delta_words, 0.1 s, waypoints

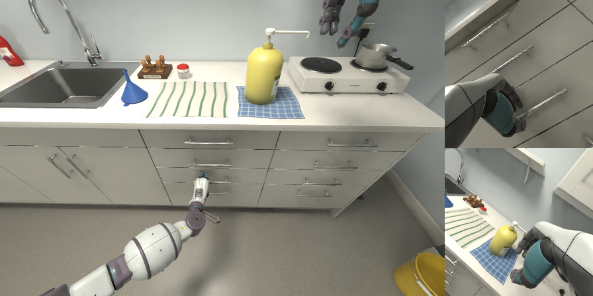R 257 101 463, -3 99 17, -16 -17 97, 39, tips 21 28 153, 30 88 155, 6 88 154. L -89 789 515, 3 66 75, 0 75 -66, 25, tips 22 -35 153, 30 -81 154, 6 -80 155. Base. Head 0 46. Camera 1317, 0 72 69, 100 0 0

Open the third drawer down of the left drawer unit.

R down 1 tipaway 0 open 1t500500500i500500500m500501500 L left 1 down 5 away 5 tipaway 0 close 10t500495500i500507500m500506500 B500500500 E501500
